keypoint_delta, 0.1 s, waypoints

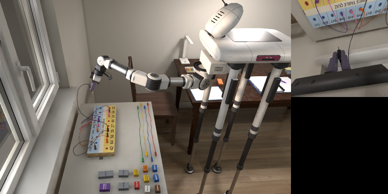R -349 841 1328, -43 90 -6, 13 0 -99, 11. Base. Camera 1907, 1 56 83, 100 -2 0

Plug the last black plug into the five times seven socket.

R547701508458472494453472516 B501499500
